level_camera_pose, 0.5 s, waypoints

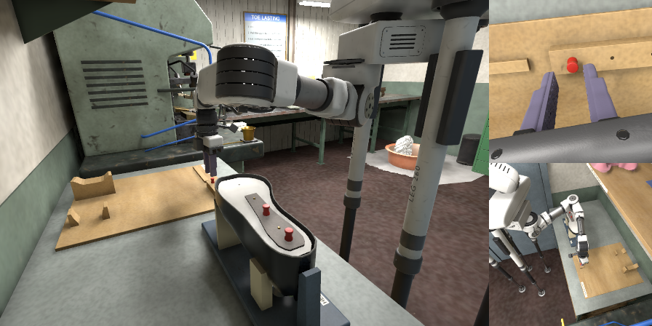R -119 296 764, 0 100 0, 53 0 -85, 27. Base. Camera 366, -1 34 94, 100 3 0
R470574441500600500553500415027 B500500500

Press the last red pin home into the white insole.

R471581441500600500553500415027
